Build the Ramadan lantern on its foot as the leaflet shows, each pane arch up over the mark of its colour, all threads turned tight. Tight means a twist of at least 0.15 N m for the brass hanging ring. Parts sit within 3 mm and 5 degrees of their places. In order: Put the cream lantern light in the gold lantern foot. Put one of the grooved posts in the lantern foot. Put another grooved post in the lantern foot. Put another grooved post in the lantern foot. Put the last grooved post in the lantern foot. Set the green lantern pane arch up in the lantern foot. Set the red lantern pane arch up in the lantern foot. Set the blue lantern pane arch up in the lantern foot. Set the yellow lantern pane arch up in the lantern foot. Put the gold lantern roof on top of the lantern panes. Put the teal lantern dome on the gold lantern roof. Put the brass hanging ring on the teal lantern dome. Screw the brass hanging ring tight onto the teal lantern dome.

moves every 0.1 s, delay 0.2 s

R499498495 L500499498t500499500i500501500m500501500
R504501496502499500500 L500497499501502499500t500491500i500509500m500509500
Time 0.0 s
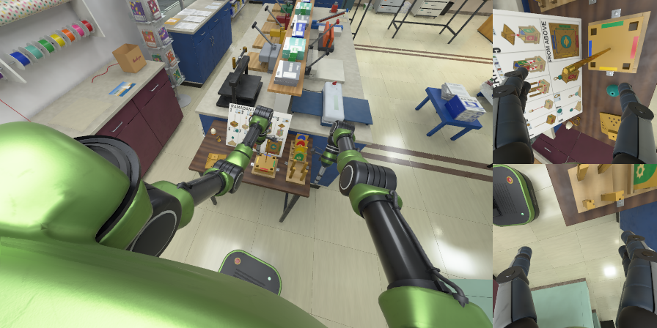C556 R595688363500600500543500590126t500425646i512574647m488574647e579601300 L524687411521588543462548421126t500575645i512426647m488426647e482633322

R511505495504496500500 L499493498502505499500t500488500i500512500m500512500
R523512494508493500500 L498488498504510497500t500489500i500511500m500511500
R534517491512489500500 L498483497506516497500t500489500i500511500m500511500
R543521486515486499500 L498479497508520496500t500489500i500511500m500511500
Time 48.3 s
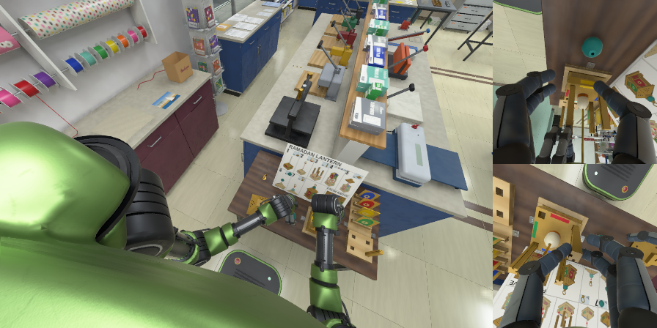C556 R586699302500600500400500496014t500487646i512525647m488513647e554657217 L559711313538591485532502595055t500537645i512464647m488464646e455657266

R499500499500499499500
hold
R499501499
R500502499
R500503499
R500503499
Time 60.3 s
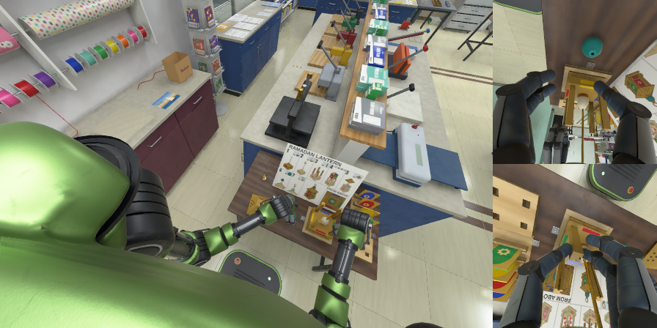C556 R608705292495600505400495496014t500488645i512524646m488513648e551657213 L559711313538591485532502595055t500537645i512464647m488464646e455657266

hold
Rt500499500m500498499
R500499499t500499500m500499500
R500492499i500501500m500501500
R500485499t500499500i500503500m500502500
R499480499t500498500i500504500m500503500
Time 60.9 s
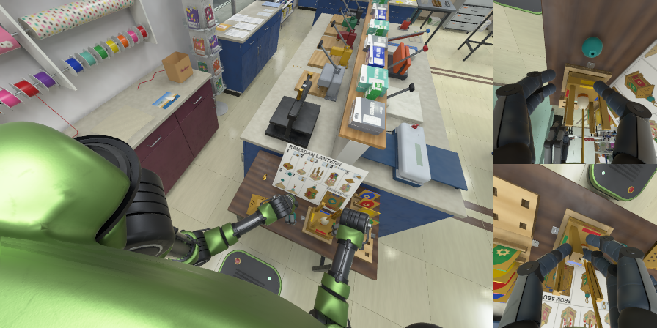C556 R608705292495600505400495496016t500486646i512524646m488514648e551657213 L559711313538591485532502595055t500537645i512464647m488464646e455657266

R499480499500500501500t500496500i500505500m500504500
R499486499t500490500i500506500m500510499
R499492499i500503500m500508499
Ri500499500m500505499
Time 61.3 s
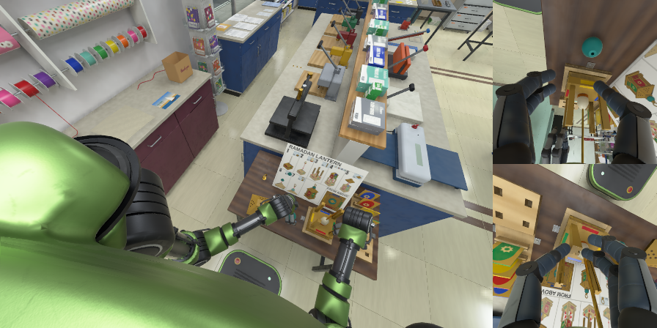C556 R607700292495600505400495496021t500484646i512528646m488517648e552657214 L559711313538591485532502595055t500537645i512464647m488464646e455657266

Ri500496500
Ri500494500
Ri500495500
R501498500500502499500t500506500i500493500m500494500
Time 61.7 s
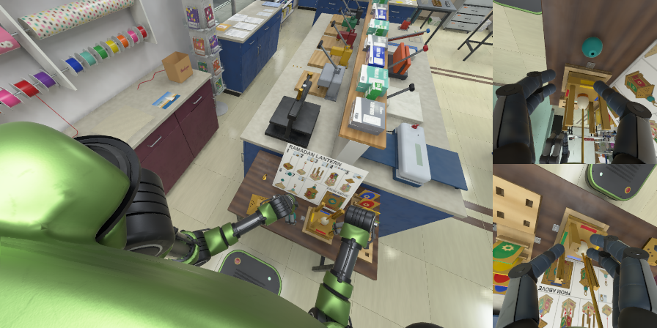C556 R607698292494600505400494496034t500476646i512529646m488524647e552657214 L559711313538591485532502595055t500537645i512464647m488464646e455657266

R504496501501505499500i500495500
R509494503502510499500t500506500i500495500m500494500
R514494505504516500500i500495500m500496500
R517494506504520500500i500499500m500498499
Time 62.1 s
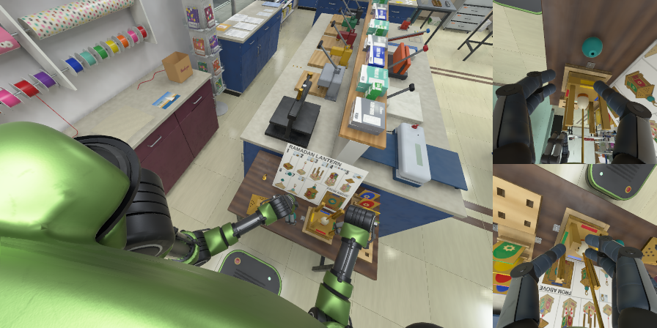C556 R608698292495600505400495498025t500479646i512522646m488521647e552657214 L559711313538591485532502595055t500537645i512464647m488464646e455657266

R520495507505523499500t500505498i500497499m500495498
R521496507505524499500t500501500i500498500m500499500
R521497507505525499500t500499500
R521498507505525499500
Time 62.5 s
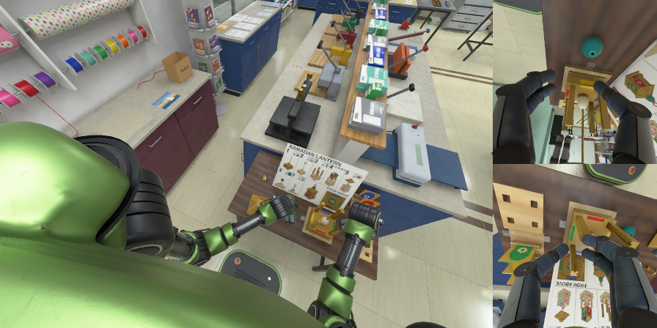C556 R613696294496599510402494517017t500483645i512519646m488516646e554657219 L559711313538591485532502595055t500537645i512464647m488464646e455657266

R521499507505525498500
R521500508505524497500
R521500508505524497500
R521501508505524497500
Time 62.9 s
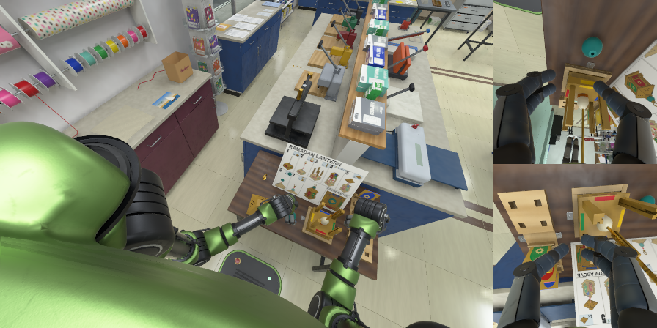C556 R620696297501599516410494543017t500482645i512517646m488516647e558657224 L559711313538591485532502595055t500537645i512464647m488464646e455657266

R521501508505525497500
R521502507504525496500
R521502507504525496500
R521503508504524496500
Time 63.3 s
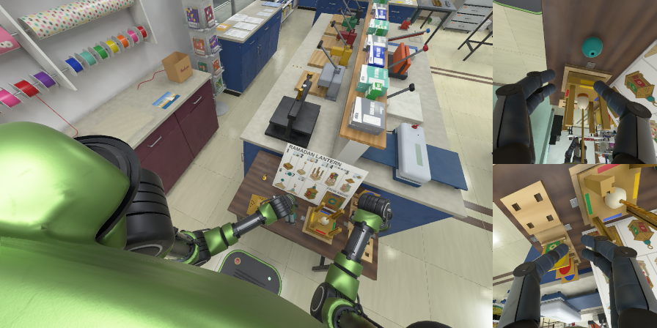C556 R628696299509597521425493565017t500482645i512517646m488516647e561656229 L559711313538591485532502595055t500537645i512464647m488464646e455657266

R520503508504524496500
R520504508503524495500
R520505508503525495500
R520506508502525495500
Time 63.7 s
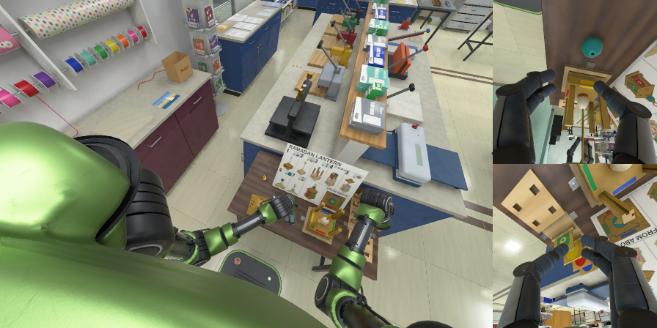C556 R635697302519596521445493583017t500482645i512517646m488516647e566655235 L559711313538591485532502595055t500537645i512464647m488464646e454657266

R520506508502525495500
R519507508502524495500
R519508508502524495500
R518509508502524495500
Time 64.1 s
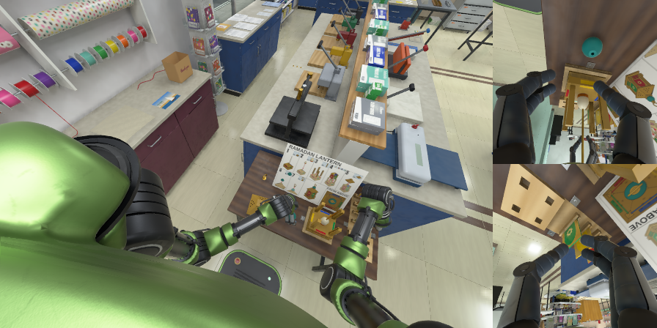C556 R642699305530594517470492595017t500482645i512517646m488516647e570653242 L559711313538591485532502595055t500537645i512464647m488464646e454657266

R518510507501525494500
R517512507500525494500
R516514507500525494500
R515515507500524495500
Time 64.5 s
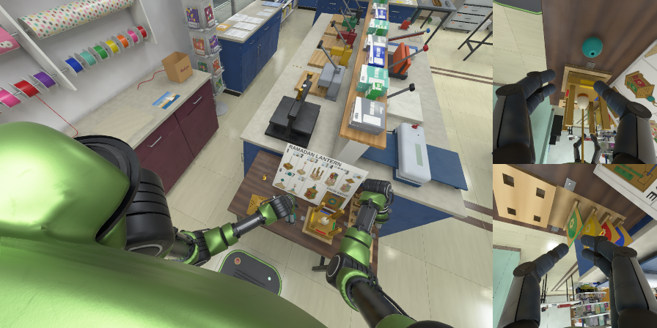C556 R649703308540591508500492600017t500482645i512517646m488516647e578648251 L559711313538591485532502595055t500537645i512464647m488464646e454657266

R513516506500523495500
R510514504500520496500
R506512503500516497500
R503507501500510498500
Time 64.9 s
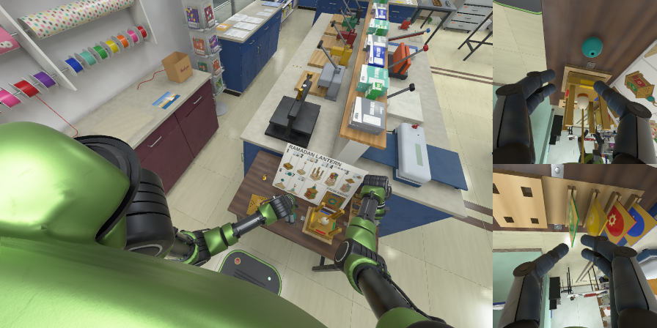C556 R654708309545589497523491597017t500482645i512517646m488516647e583644258 L559711313538591485532502595055t500537645i512464647m488464646e454657266

hold
R499500500500502499500
hold
hold
